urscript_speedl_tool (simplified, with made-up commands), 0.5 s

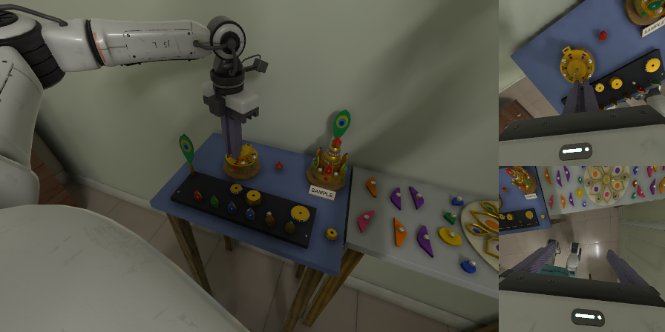R 345 75 70, 0 100 0, 78 0 -62, 128. L -41 364 449, 1 100 0, 72 -1 -69, 10. Base. Head 38 43. Camera 437, 0 68 73, 100 0 0

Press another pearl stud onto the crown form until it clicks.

right: speedl(in_tool([0.000, 0.000, 0.000, 0.00, 0.00, 0.00]), a=5)
right: rq_move(0)
left: speedl(in_tool([-0.008, -0.020, 0.028, -0.01, 0.00, 0.03]), a=5)
left: rq_move(254)
set_base([0.000, 0.000, 0.000])
set_head([0.00, 0.00])
